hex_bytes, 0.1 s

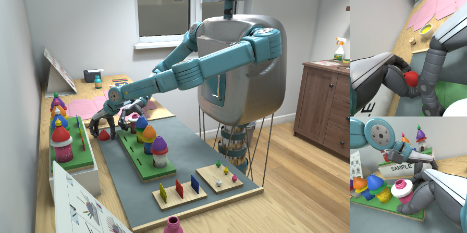R -171 458 1044, 35 50 -79, -92 0 -40, 62, tips 15 8 124, 21 85 125, 4 86 125. L -302 497 1031, -1 100 0, 93 1 -36, 61, tips 15 -9 124, 21 -84 126, 4 -84 125. Base. Camera 520, 0 37 93, 100 1 0

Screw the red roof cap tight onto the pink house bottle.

80080080080080080058880080080080080080080080080080080080080080080061D800800800800800800800800800800800800
